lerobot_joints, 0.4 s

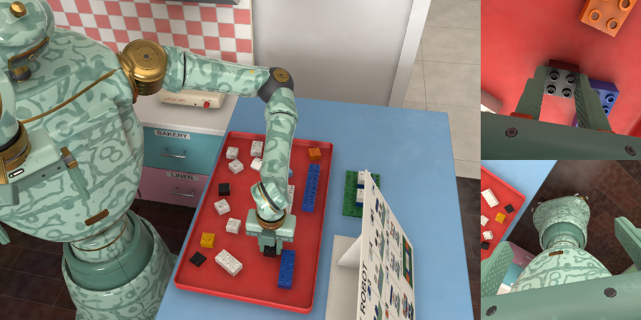R joints 142 23 -94 93 -94 126 -152, 404 -78 473, 0 0 -100, 0 -100 0, 110. L joints 66 61 -80 107 -138 91 151, 438 313 26, -1 -1 -100, 75 66 -1, 30. Torso joints 287. Base. Camera 893 -48 964, -58 37 -73, 59 80 -6
{"right_j1.pos": 142.5, "right_j2.pos": 23.1, "right_j3.pos": -93.5, "right_j4.pos": 92.8, "right_j5.pos": -94.1, "right_j6.pos": 126.1, "right_j7.pos": -152.1, "right_grip.pos": 100, "left_j1.pos": 66.0, "left_j2.pos": 60.7, "left_j3.pos": -79.8, "left_j4.pos": 106.7, "left_j5.pos": -137.5, "left_j6.pos": 91.0, "left_j7.pos": 150.9, "left_grip.pos": 28, "t1.pos": 286.9, "forward.pos": 0.0, "left.pos": 0.0, "turn_left.pos": 0.0}

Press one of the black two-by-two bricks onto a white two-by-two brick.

{"right_j1.pos": 142.5, "right_j2.pos": 23.1, "right_j3.pos": -93.5, "right_j4.pos": 92.8, "right_j5.pos": -94.1, "right_j6.pos": 126.1, "right_j7.pos": -152.1, "right_grip.pos": 100, "left_j1.pos": 73.8, "left_j2.pos": 66.2, "left_j3.pos": -80.7, "left_j4.pos": 111.0, "left_j5.pos": -133.8, "left_j6.pos": 96.7, "left_j7.pos": 146.3, "left_grip.pos": 0, "t1.pos": 286.7, "forward.pos": 0.0, "left.pos": 0.2, "turn_left.pos": 0.0}
